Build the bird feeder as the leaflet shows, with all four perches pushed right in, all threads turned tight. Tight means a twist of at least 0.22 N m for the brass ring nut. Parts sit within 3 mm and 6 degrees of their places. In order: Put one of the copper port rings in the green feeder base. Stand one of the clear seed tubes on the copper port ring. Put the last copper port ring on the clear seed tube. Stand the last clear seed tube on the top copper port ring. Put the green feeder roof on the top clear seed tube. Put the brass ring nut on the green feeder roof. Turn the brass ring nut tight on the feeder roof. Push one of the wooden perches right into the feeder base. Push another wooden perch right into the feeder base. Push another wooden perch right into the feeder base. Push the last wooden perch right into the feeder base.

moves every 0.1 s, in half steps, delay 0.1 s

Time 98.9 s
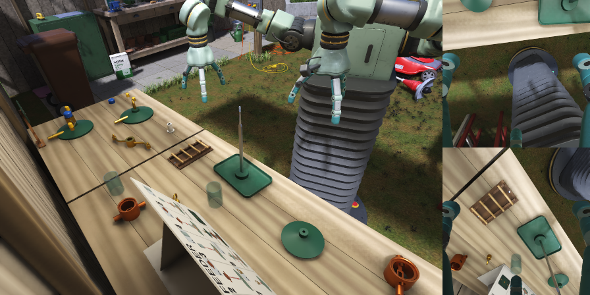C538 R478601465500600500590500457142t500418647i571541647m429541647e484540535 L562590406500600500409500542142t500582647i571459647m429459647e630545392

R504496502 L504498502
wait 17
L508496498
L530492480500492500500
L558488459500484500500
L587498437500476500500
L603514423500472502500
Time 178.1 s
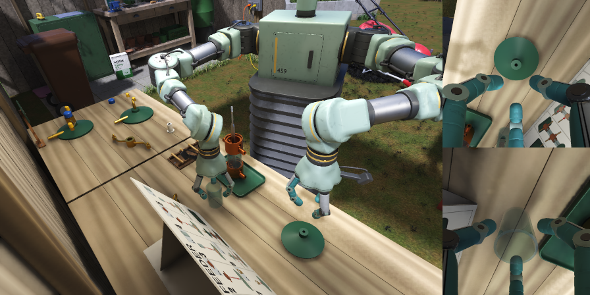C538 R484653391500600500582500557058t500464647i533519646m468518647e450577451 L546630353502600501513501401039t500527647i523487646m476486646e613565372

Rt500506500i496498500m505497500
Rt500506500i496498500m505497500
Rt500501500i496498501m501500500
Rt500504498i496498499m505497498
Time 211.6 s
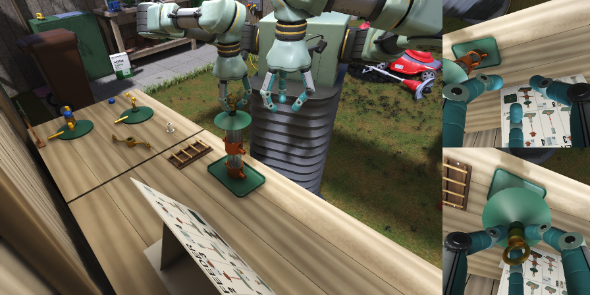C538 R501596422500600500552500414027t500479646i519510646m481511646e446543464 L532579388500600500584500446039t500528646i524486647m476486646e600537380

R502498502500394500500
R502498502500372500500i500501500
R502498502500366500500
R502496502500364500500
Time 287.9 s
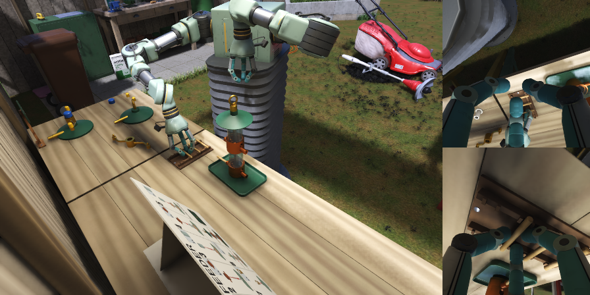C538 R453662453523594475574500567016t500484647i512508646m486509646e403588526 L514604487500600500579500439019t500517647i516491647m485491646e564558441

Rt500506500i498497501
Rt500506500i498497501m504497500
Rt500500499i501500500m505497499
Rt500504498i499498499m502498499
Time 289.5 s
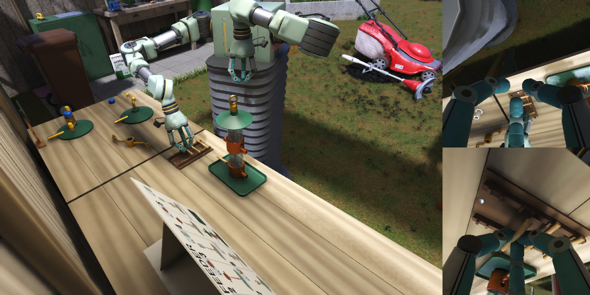C538 R454655453523594475574500567004t500487648i507506645m493505645e403585526 L514604487500600500579500439019t500517647i516491647m485491646e564558441

R578392503
R594402495500502500500
R608424483500504500500e557450439
R612446469498504500500i496491496m501494498
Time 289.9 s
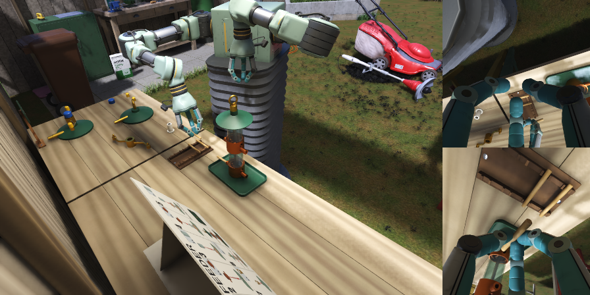C538 R467637453523594474575500566004t500487648i507506645m494505645e405575521 L514604487500600500579500438019t500517647i516491647m485491646e564558441

R598476459
R574494455
R542502466
R520502484
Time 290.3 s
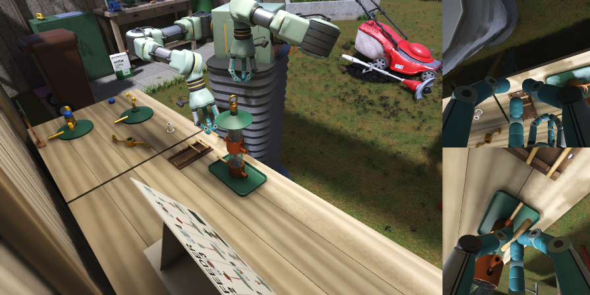C538 R482633446522594473576501565004t500487648i507506645m493505645e417570510 L514604487500600501579500438019t500517647i516491647m485491646e564558441

R506500498498500498500i496490496m500494499
R500498502
hold
hold
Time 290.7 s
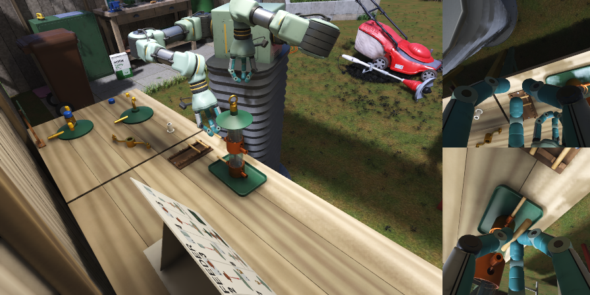C538 R484634445523593473576500565004t500487648i507506646m493505645e419571508 L514604487500600500579500438019t500517647i516491647m485491646e564558441

Rt501513493
hold
R498498504
hold
hold
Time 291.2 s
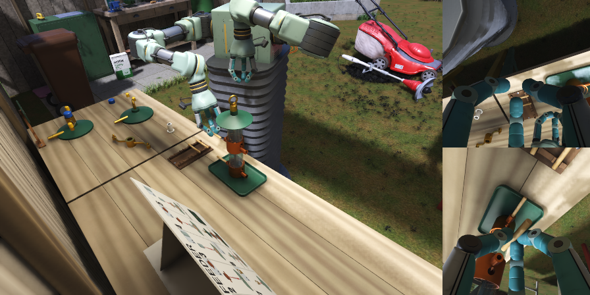C538 R484634444523593473576500565004t500487647i507506646m493505645e419572509 L514604487500600501579500438019t500517647i516491647m485491646e564558441

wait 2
R508496500500502500500
R516496496
R522496490498504498500
R522496488
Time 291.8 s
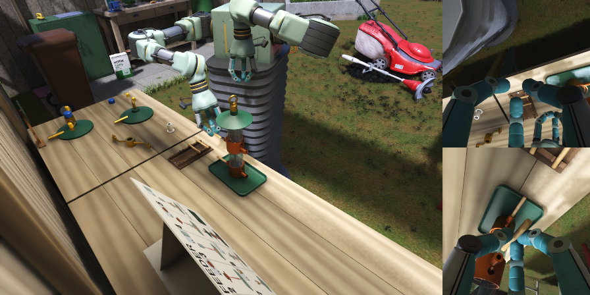C538 R484634444523593472577500564004t500487647i507506646m493505645e420571508 L514604487500600500579500439019t500517647i516491647m485491646e564558441

R518496488
R514496490498502500500
R510496490
R510498492
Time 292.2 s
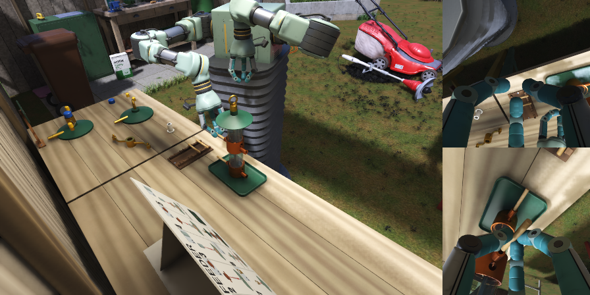C538 R488634442523593471577500563004t500487647i507506646m493505645e422572506 L514604487500600500579500439019t500517647i516491647m485491646e564558441

R508498494
hold
hold
hold
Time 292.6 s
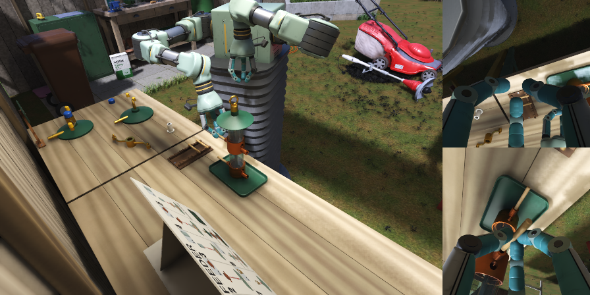C538 R489634441523593471578500563004t500487647i507506646m493505645e424572505 L514604487500600500579500438019t500517647i516491647m485491646e564558441

R496496508
R490496514
R486494520
R484494522
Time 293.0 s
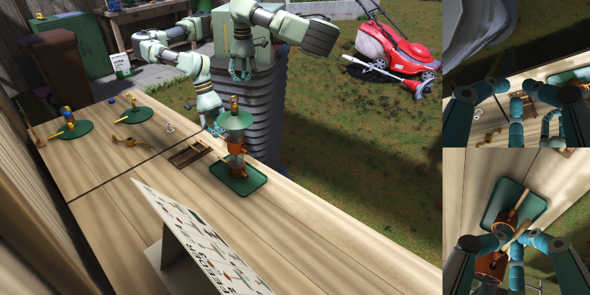C538 R488633441523593471578501563004t500487647i507506646m493505645e423572506 L514604487500600501579500439019t500517647i516491647m485491646e564558441

R488494518
hold
hold
hold
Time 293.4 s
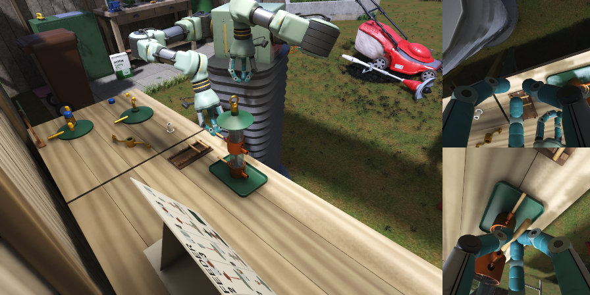C538 R486633444523593471578501563004t500487647i507506646m493505645e420572508 L514604487500600500579500439019t500517647i516491647m485491646e564558441

hold
R506500496
R512502488502498500500
R516502484
R516500484502498502500
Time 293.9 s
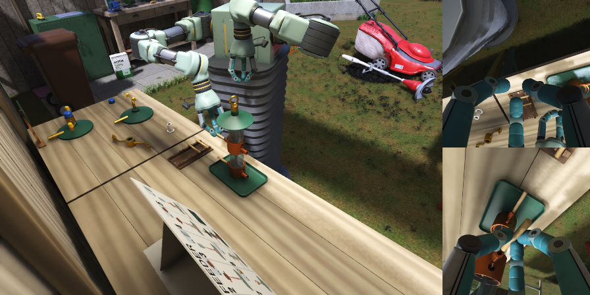C538 R487633442523593471577500563004t500487647i507506646m493505645e421572507 L514604487500600500579500439019t500517647i516491647m485491646e564558441

R512498488
R512498490
hold
hold
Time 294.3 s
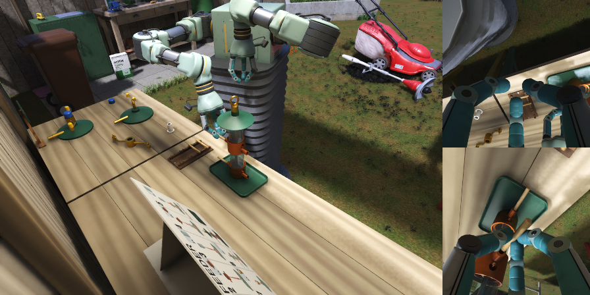C538 R489634440522593472577500564004t500487647i507505646m493505645e425572505 L514604487500600500579500438019t500517647i516491647m485491646e564558441

hold
R498496506
R492496512
R486494520
R484494522
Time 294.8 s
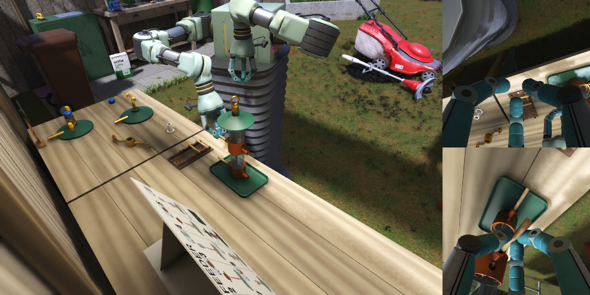C538 R489634440522593472577500564004t500487647i507505646m493505645e425572505 L514604487500600500579500438019t500517647i516491647m485491646e564558441

R486494518
hold
hold
hold
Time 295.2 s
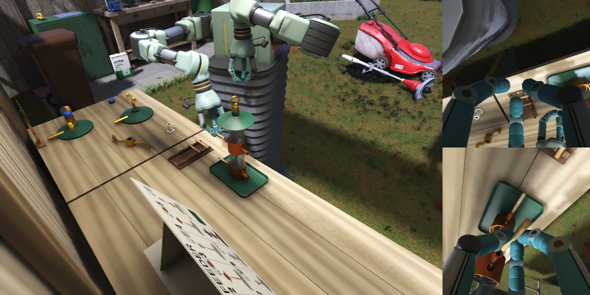C538 R487633443523593472577500564004t500487647i507505646m493505645e422571507 L514604487500600500579500439019t500517647i516491647m485491646e564558441

hold
R504498498494506494500
R508500494488510490500
R506500494488510490500
hold
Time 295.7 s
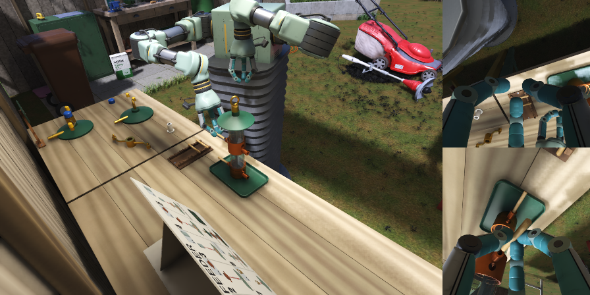C538 R487633442524592469579500562004t500487647i507505646m493505645e421573507 L514604487500600501579500439019t500517647i516491647m485491646e564558441

hold
hold
hold
R506498498
R510498494
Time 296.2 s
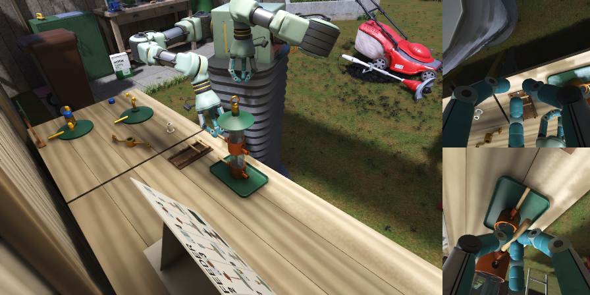C538 R488633441526590466580500560004t500487647i507505646m493505645e420574508 L514604487500600500579500439019t500517647i516491647m485491646e564558441

R512498490
R510498490
R510498492
R508496494
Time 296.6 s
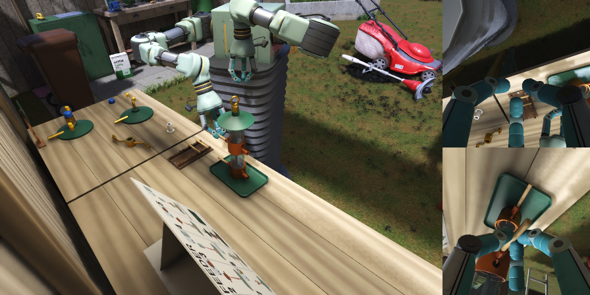C538 R489633440526590466580500560004t500487647i507505646m493505645e422574507 L514604487500600500579500439019t500517647i516491647m485491646e564558441

R506496496
hold
hold
hold
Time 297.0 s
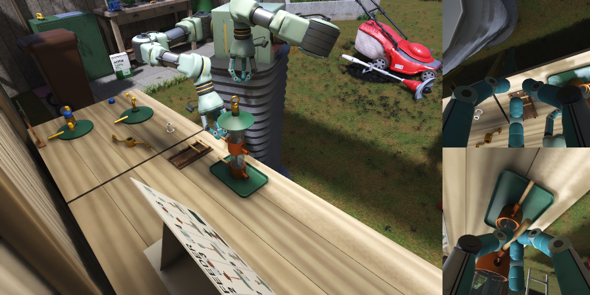C538 R490633438526590466580500560004t500487647i507505646m493505645e423574506 L514604487500600500579500438019t500517647i516491647m485491646e564558441

R504498498
R508498494
R512498490
R512498488
hold
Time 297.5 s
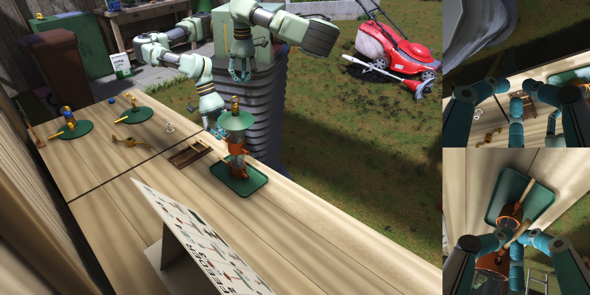C538 R491633437526590466580500560004t500487647i507505646m493505645e425574505 L514604487500600500579500438019t500517647i516491647m485491646e564558441

hold
hold
hold
Rt500507497i498495498m500497499
Rt500499500i499500500m500499500
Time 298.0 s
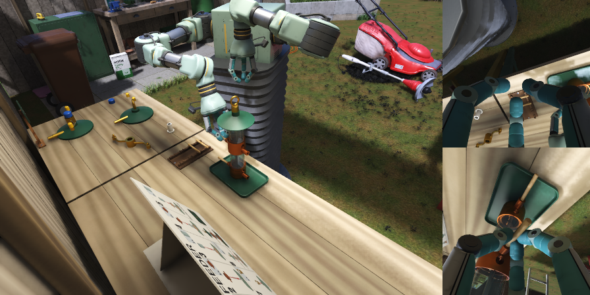C538 R492633436526590466580500560004t500487647i507505646m493505645e426575504 L514604487500600500579500438019t500517647i516491647m485491646e564558441

Rt500499500i501501500m499501500
Rt500498500i503501500m497502500
Rt500497499i504502500m496502500
Rt500496499i505502500m494502501
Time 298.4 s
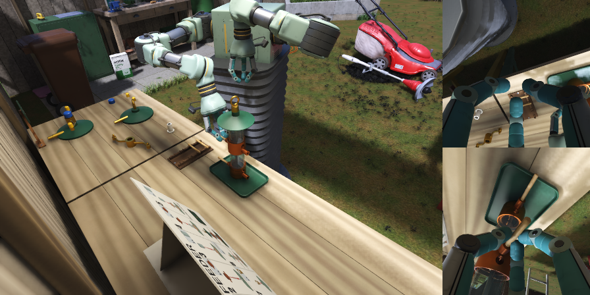C538 R493633436526590466580500560008t500485648i508507646m492506645e426575504 L514604487500600501579500438019t500517647i516491647m485491646e564558441

Rt500498499i504502500m495502501
Ri503501501
R498490506t500501500i502500501m498501501
R492478514
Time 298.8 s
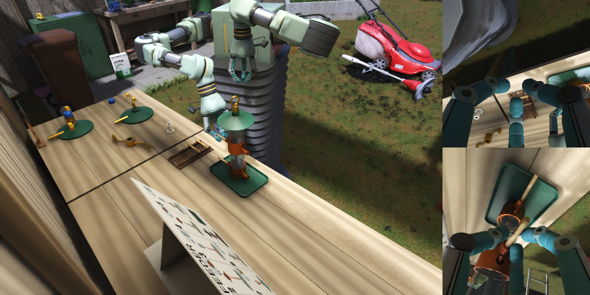C538 R492633436526590466580500560017t500482647i513509646m487508646e426575504 L514604487500600501579500439019t500517647i516491647m485491646e564558441

R484470524i501500500m499500500
R476474534
R470484540
R468494546
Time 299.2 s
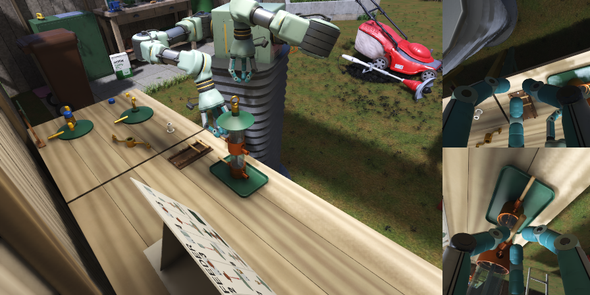C538 R490630439525590466580500560018t500482647i515509647m486509646e423572506 L514604487500600501579500439019t500517647i516491647m485491646e564558441

R470504548
R476514548
R490522538
R506528518
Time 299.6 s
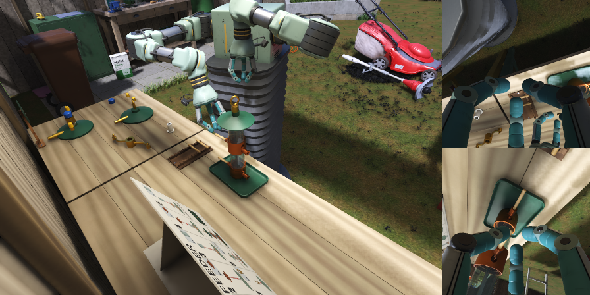C538 R485630446526590465580500560018t500483647i515509647m486508646e416572511 L514604487500600501579500438019t500517647i516491647m485491646e564558441

R516524502
R516512492
R514500490
R512492490
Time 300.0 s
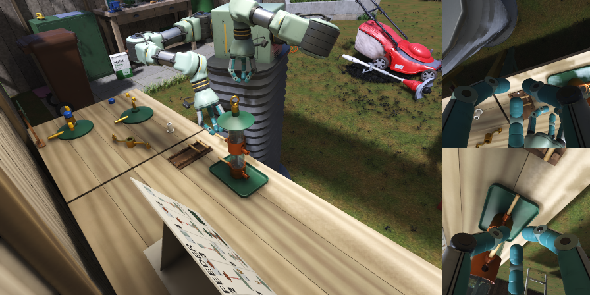C538 R486635447526590466580500560018t500483647i515509647m486508646e416575511 L514604487500600500579500439019t500517647i516491647m485491646e564558441

R510490494
R510492500
hold
hold
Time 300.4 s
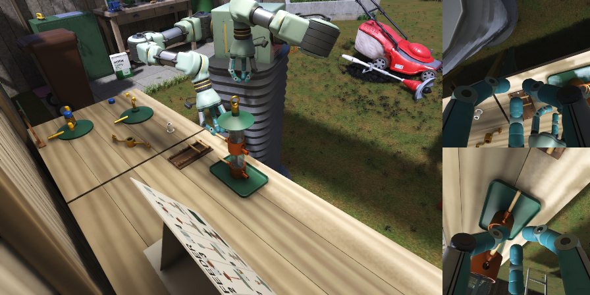C538 R488634446525590466580500560018t500483647i515509647m486508646e418575509 L514604487500600500579500439019t500517647i516491647m485491646e564558441

hold
hold
R486480524
R467460550500500500500
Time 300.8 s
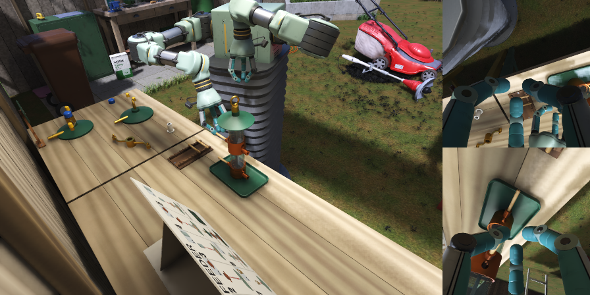C538 R488634446525590466580500559018t500483647i515509647m486508646e418575509 L514604487500600500579500438019t500517647i516491647m485491646e564558441

R455440576504502504500e448450547
R455434592510504508500e454434548
R463448606516506512500
R469474618522508514500
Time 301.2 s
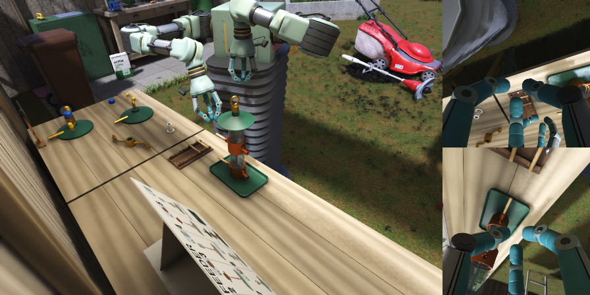C538 R481625458523592468581500558018t500483647i515509647m486508646e411568516 L514604487500600500579500439019t500517647i516491647m485491646e564557441

R475496626524508516500
R475508628526508516500
R477516630526508516500
R477520630526508516500
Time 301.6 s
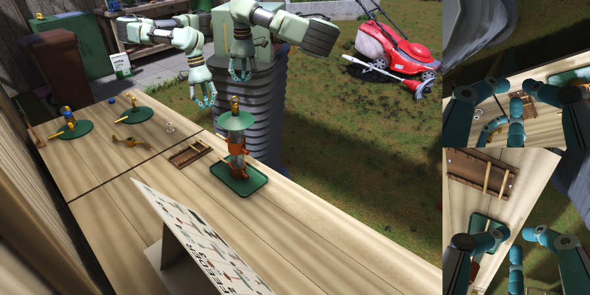C538 R476624479513597480584500554018t500483647i515509647m486508646e407560521 L514604487500600501579500438019t500517647i516491647m485491646e564558441

R479520630526508516500
R479520626526508514500
R481514612522508512500
R481508592518506510500e490494514 L498496500498502500500
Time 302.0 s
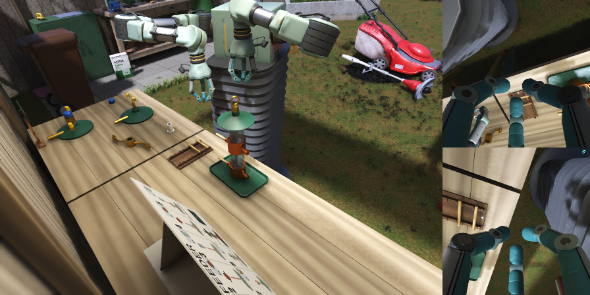C538 R472628501504600493586500550018t500483647i515509647m486508646e404559525 L514604487500600500579500439019t500517647i516491647m485491646e564558441

R487502560512504506500 L482492492498516500500
L464490482500532500500
L448502473500544500500
L442518469500548500500
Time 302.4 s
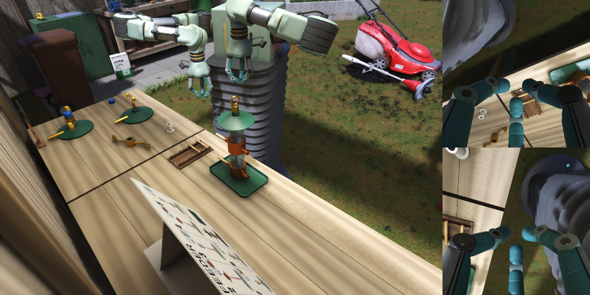C538 R470629511500600500588500548018t500483647i515509647m486508646e403558526 L510603485500600500572500430019t500517647i516491647m485491646e563556441

L440532469498550500500
L440538469498550502500
R502498502 L442540469500550502500
L444542471500550502500
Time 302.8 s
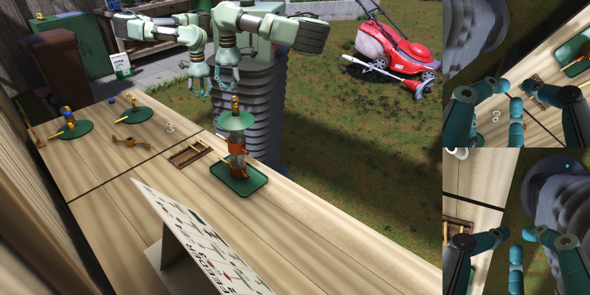C538 R470629511500600500588500548018t500483647i515509647m486508646e403558526 L500608480500600500549500413019t500517647i516491647m485491646e558556442

L446544471500550500500
L446546471498550500500
L446548471498550500500
L448548471498550502500
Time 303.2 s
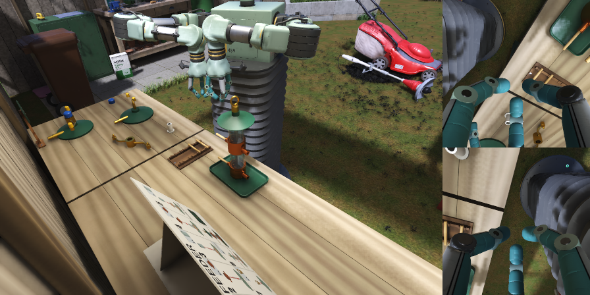C538 R470629511500600500588500548018t500483647i515509647m486508646e403558526 L490616474501600500521500402019t500517647i516491647m485491646e553559442

L448548471500548502500
L450548473500548502500
L450550473500548502500
L450552473498550502500
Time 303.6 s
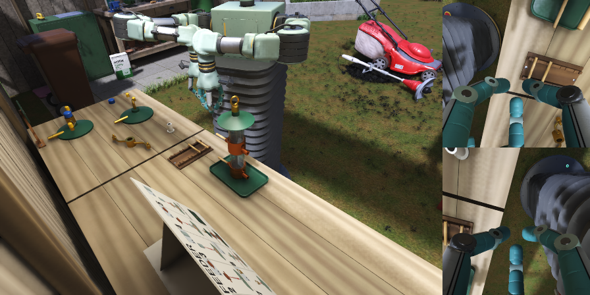C538 R470629511500600500588500548018t500483647i515509647m486508646e403558526 L481625469500600500493500400019t500517647i516491647m485491646e547562443

L450554473498550502500
L452554476498550502500
L454554476500550500500
L456556476500550500500
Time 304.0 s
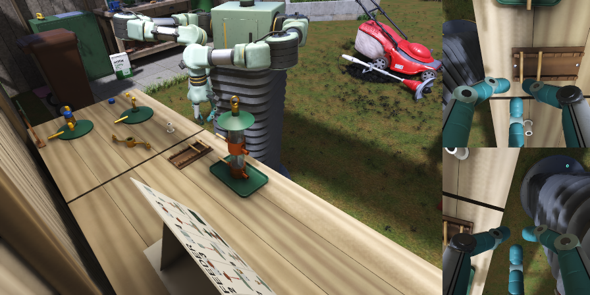C538 R470629511500600500588500548018t500483647i515509647m486508646e403558526 L473635465500600500464500407019t500517647i516491647m485491646e540566444

L458558476500550500500
L460560478498550502500
L466562482498548502500
L474560486498544502500
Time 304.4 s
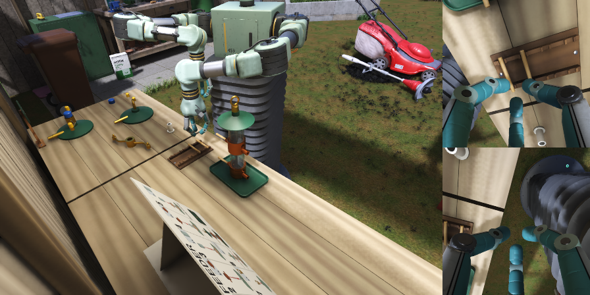C538 R470629511500600500588500548018t500483647i515509647m486508646e403558526 L465645460500600500439500421019t500517647i516491647m485491646e534571447

L486542492500530502500
L494520498500516502500
hold
L502498502
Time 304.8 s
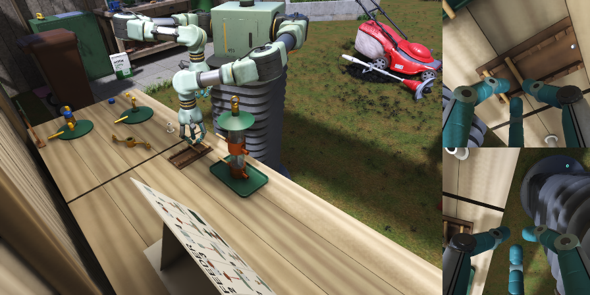C538 R470629511500600500588500548018t500483647i515509647m486508646e403558526 L462652459500600500426500432019t500517647i516491647m485491646e530576448

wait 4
R504498500
hold
hold
hold
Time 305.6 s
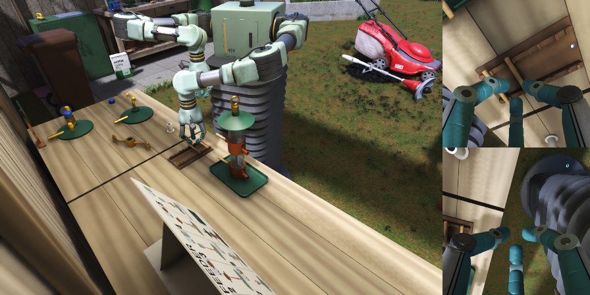C538 R470629511500600500588500548018t500483647i515509647m486508646e403558526 L462652459500600500426500432019t500517647i516491647m485491646e530576448

R504498502 L502522504
L504546504
L504556506500502498500
L504548504
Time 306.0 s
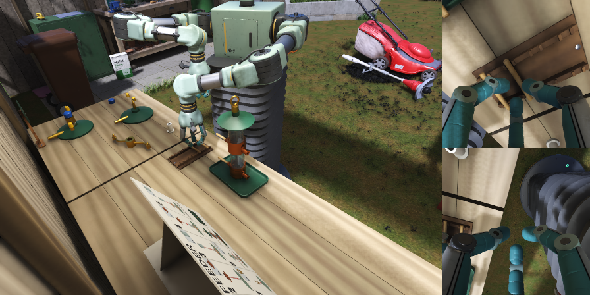C538 R470629511500600500588500548018t500483647i515509647m486508646e403558526 L462657459500600500426500432019t500517647i516491647m485491646e530578448

L502528502
hold
hold
Lt500496500i496502500m503502500
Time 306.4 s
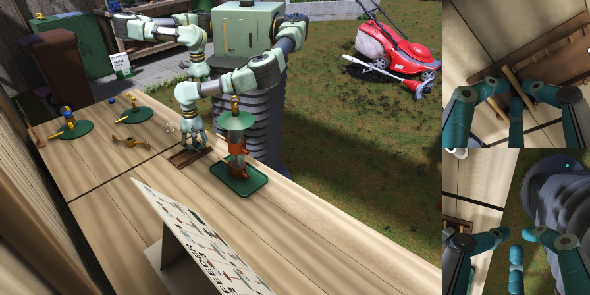C538 R470629511500600500588500548018t500483647i515509647m486508646e403558526 L462662459500600500426500433019t500517647i516491647m485491646e529582449

Lt500495500i495502500m504502500
Lt500495500i495503500m504502500
Lt500500499i495503500m504502500
Lt500500499i495504499m504503500
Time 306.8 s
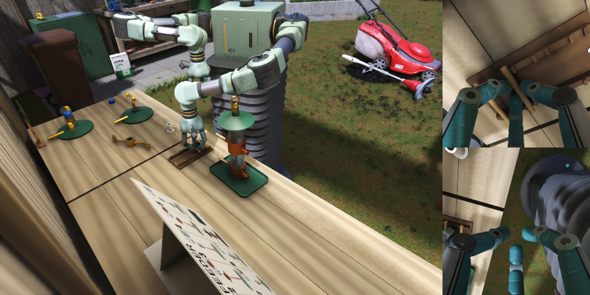C538 R470629511500600500588500548018t500483647i515509647m486508646e403558526 L462662459500600500426500433012t500514647i511493647m488493647e529582449

Li494504499m504503500
Lt500499500i500501499m505503500
Lt500499500m505504500
Lt500498499i498502499m502502499
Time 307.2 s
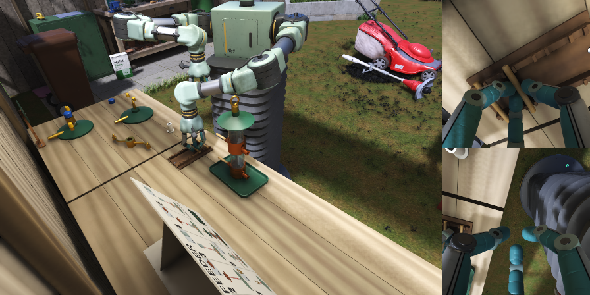C538 R470629511500600500588500548018t500483647i515509647m486508646e403558526 L462662460500600500426500433007t500516647i508495647m492495648e529582449

Lt500494498i493505497m505504496
Lt500491496i489507494m509506493
Lt500490495i489507493m510507492
Li489507493
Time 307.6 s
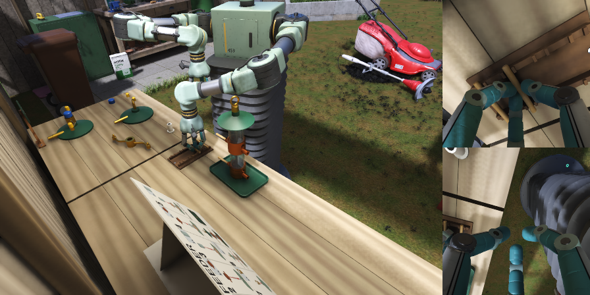C538 R470629511500600500588500548018t500483647i515509647m486508646e403558526 L462662459500600500426500433004t500515647i506496646m494496646e529582449

hold
hold
L514470512498500502500m510506494
L532444526496500504500
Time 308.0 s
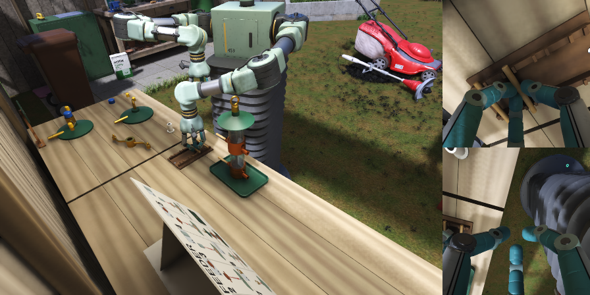C538 R470629511500600500588500548018t500483647i515509647m486508646e403558526 L462662460500600500426500433003t500515647i506496646m494496646e529582449

L562430545492500508500
L589436559490502508500
L613446557490502510500i490507494
L628452545490502510500
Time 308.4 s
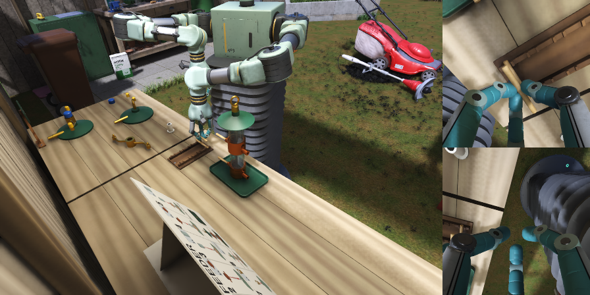C538 R470629511500600500588500548018t500483647i515509647m486508646e403558526 L472651467496600495425494434004t500515647i506496646m494496646e537576445

L636460525490502510500
L640468509488502510500
L640474489488502510500
L638480471488502510500
